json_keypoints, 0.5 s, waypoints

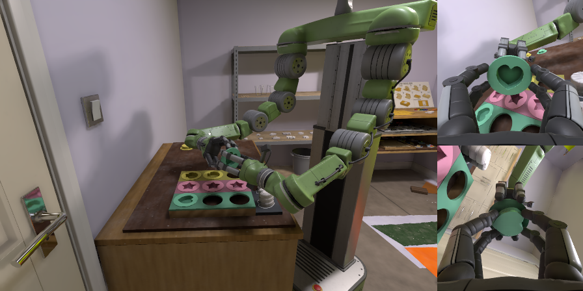R 570 -19 174, 0 100 -1, -50 0 87, 37, tips 19 -26 146, 18 27 146, -18 27 146, -18 -26 146. L 570 4 171, 1 -100 2, -91 -1 -40, 70, tips 19 42 147, 18 -44 146, -18 -45 147, -18 43 147. Base. Camera 965 554 456, -50 -80 -33, -84 54 -3
{"right": {"points": [569.7, -139.1, 174.7, 583.8, -19.2, 149.2, 555.4, -19.0, 198.9], "thumb": [18.7, -26.5, 146.0], "index": [18.4, 26.8, 146.4], "middle": [-18.4, 26.5, 145.9], "ring": [-18.4, -26.2, 146.0]}, "left": {"points": [568.8, 123.8, 168.9, 528.9, 3.2, 152.6, 610.9, 4.4, 188.8], "thumb": [18.6, 41.6, 146.8], "index": [18.4, -44.0, 146.5], "middle": [-18.4, -44.5, 147.0], "ring": [-18.4, 42.7, 147.1]}, "base": [0.0, 0.0, 0.000]}

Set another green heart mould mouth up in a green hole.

{"right": {"points": [565.7, -155.1, 175.3, 582.0, -36.0, 144.2, 551.1, -34.3, 200.3], "thumb": [18.8, -30.3, 146.2], "index": [18.4, 29.9, 146.5], "middle": [-18.4, 29.5, 146.0], "ring": [-18.4, -30.0, 146.1]}, "left": {"points": [570.4, 130.9, 170.4, 537.5, 10.7, 154.2, 605.4, 11.1, 185.4], "thumb": [18.9, 36.9, 146.7], "index": [18.4, -40.5, 146.4], "middle": [-18.4, -42.1, 147.0], "ring": [-18.4, 39.6, 147.0]}, "base": [0.1, 0.1, 0.000]}
